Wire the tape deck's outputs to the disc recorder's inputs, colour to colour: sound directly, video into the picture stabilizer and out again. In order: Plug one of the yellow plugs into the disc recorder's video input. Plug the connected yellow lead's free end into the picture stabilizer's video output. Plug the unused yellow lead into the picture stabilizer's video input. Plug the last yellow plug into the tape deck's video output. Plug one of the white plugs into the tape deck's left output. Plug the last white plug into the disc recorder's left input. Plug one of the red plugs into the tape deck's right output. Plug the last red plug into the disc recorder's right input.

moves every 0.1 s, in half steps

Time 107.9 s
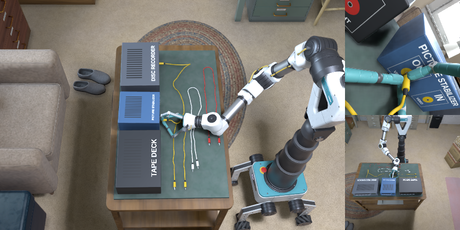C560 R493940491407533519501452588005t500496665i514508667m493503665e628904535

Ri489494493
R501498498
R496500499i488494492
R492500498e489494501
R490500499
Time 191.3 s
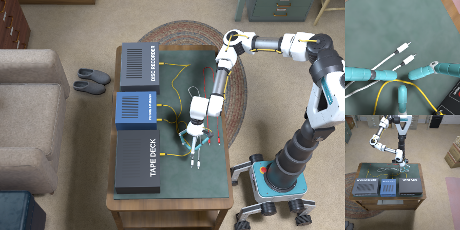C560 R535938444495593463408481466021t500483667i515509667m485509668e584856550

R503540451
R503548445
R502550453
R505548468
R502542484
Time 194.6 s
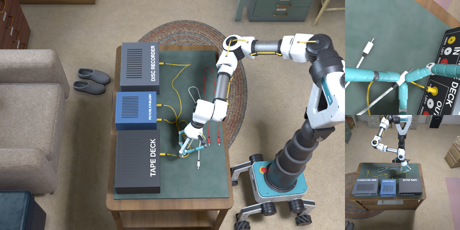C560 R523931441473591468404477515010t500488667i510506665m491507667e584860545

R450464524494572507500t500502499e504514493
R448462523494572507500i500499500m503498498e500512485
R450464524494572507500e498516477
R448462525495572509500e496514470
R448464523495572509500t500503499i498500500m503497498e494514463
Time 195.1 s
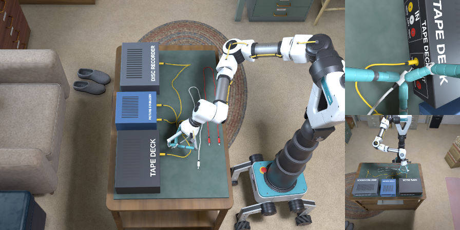C560 R511924447456588482425474561010t500488667i510505665m491507667e584863542

R447466521496568507500e489510456
R445472520496564507500e488508453
R440484515496550505500e486504453
R436502507497532503500t500502499i501500500e487500455
R439518502499516502500m502497499e490500462
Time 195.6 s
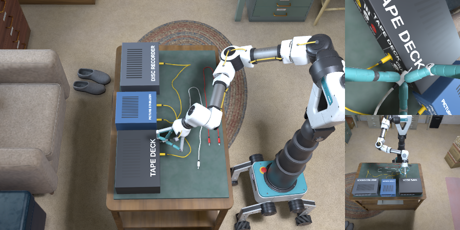C560 R498920451449586497452475584009t500489667i509505665m491507667e581864532

R452528499i501500501e495502474
R471528498499502502500e498506483
R486528498
R497522497
hold
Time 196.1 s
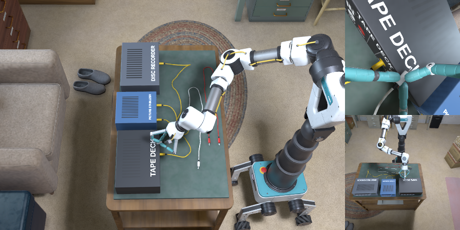C560 R492926452449586498454474585010t500489667i510505665m491507668e581865528

R502506499
hold
Ri499499500m503497498
hold
R502506499501500502500
R501508496500500515500t500501500m501499500
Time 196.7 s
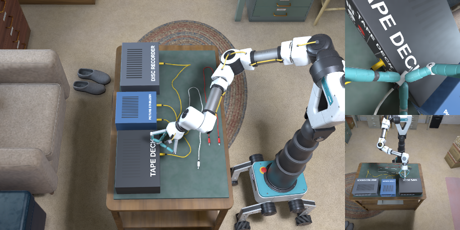C560 R492926452448586498454474585009t500489666i510505664m492507667e581865528

R503512497500500531500t500499500i500500501m499500500
R504514495499500541500t500498500i501501500m498500500
R505516495499500541500t500497500i502501500m498500500e531540523
R505512495499500533500i502501501m498500500e524530517
R505508495499500525500t500501502i504502505m499498501e517520513
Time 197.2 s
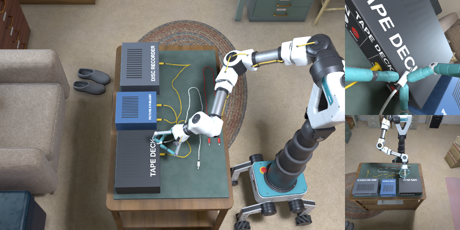C560 R491926451430571498462465585015t500486666i513508663m490508667e586872532

R504506495499500518500t500503501m498498501
R503504497500498515500t500504501i503501504
Rt500502498i496498499m503496498
Ri495497498m504496498
R502502501499500502500t500501498
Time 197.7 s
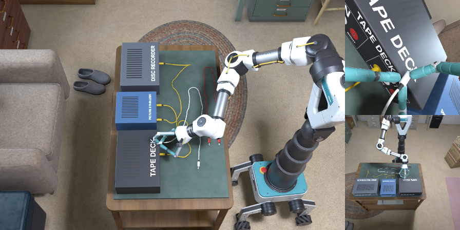C560 R491926451424565497465461585015t500490666i517510667m490506667e587874533

R502500499i495497498
R505488497498500506500i494497498m504498498
R509478498499500510500t500502499i494497498m505498498
R523472500500500516500t500504498i493496498m506497497
R539476500501502521500t500505498m507497497
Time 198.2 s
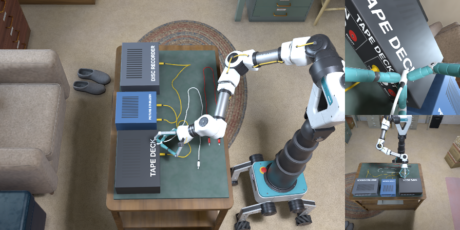C560 R492924451421561497466460585009t500490665i512507665m492504666e589875534

R563496503501502527500t500506498i495497499m507496497e534530526
R581518501499500533500m506495497e558556524
R570556502499500535500t500505497i494497497m506494496e582582510
R546584504498500531500t500505497e600598492
R522590502499500525500t500506496i493496496m507494495e593588480
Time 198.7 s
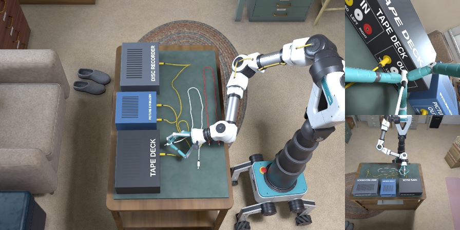C560 R502926451411545497475455586007t500492665i512507666m493504666e601887537

R512576501499500518500t500505497i494496497m505495496e575566477
R506548500i495497497m505495497e545540485
Re522518494
hold
hold
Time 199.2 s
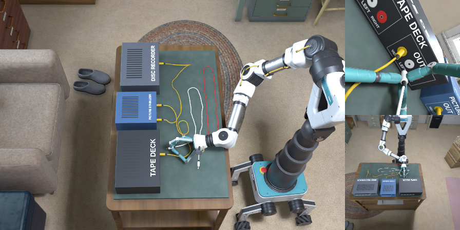C560 R504938452407536497479453586007t500492665i512507666m493504666e610896533

hold
R496496499501504502500e505506489
R488496499501508504500i495496497m504494497e507512475
R482498499503514505500e509516459
R478498498503516505500t500505498i493496497m507496497e507516452
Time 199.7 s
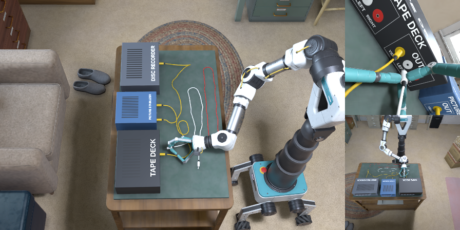C560 R502938452406534502484453587007t500492665i512507666m493503666e611897530

R478498498503516505500e502512453
R482498499501514504500
R485498500501510502500
R488498499
hold
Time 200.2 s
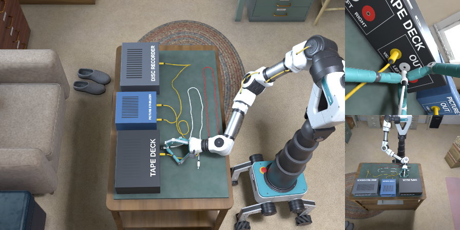C560 R498938453406532509492451587007t500492665i512507667m493504666e611899522

R492498498
hold
R494496498
R494496498
R492496500
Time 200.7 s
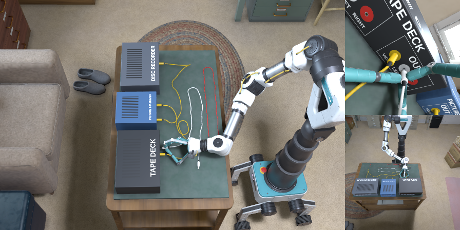C560 R497938453406532509492451587007t500492665i512507667m493504666e611898522

Rt500507497i491495495m509495495
R496498499t500508496i490494494m510495494
Rt500509495i489494493m511494493
hold
Rt500508496m511493494
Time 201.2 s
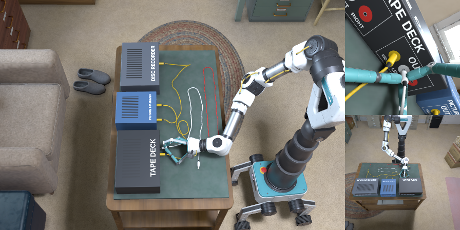C560 R496938453406532509492451587006t500493665i512507667m494504666e610898521

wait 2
R499502498
R497504497
R497506497
R496508499
R496510499
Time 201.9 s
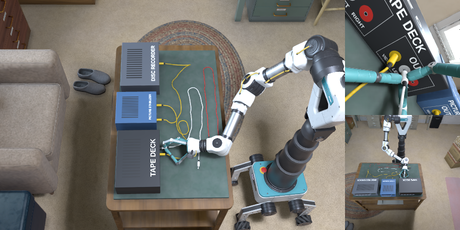C560 R496938453406532509492451587006t500493665i512507666m494504666e610898521

R494510498
R494512498
hold
hold
hold
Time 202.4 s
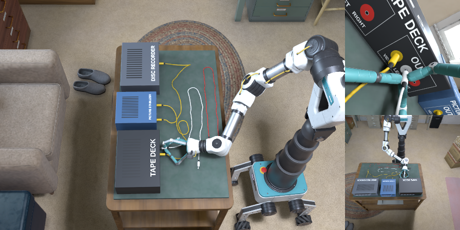C560 R496939453406532509492452587006t500493665i512508665m494504666e610898520

Rt500507497i489493496m510494494
R498508499t500506497i490493497m509495495
Rt500505498i491494498m508495496
Ri492494498m507496496
Rt500504498m507496496
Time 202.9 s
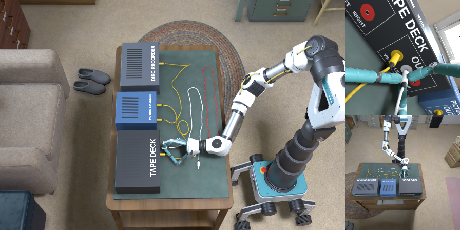C560 R496940453406532509492452587007t500493665i512508665m493504666e610898520

R498506499t500504498i493495498
hold
Rm507496497
Rt500503499i493495498
hold
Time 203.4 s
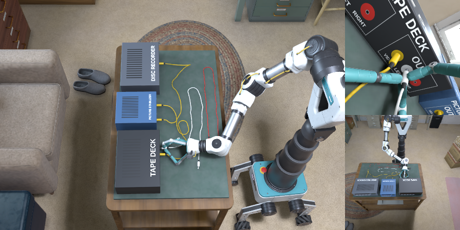C560 R495940453406532509492452587007t500493665i513508666m493504667e610898520

hold
Ri493496497
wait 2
R500504500500496500500
R501504498500492500500
R501504498502486501500
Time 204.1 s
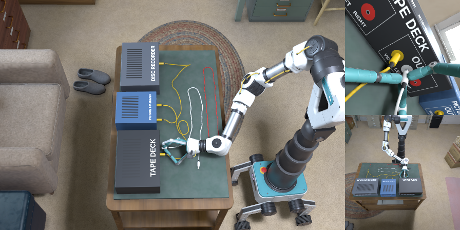C560 R495940453406532508491452587007t500493665i513508666m493504667e610898521

R501504498502484501500
R501504498502484501500e510502525
R501504498500488500500
R501504498500492500500
hold
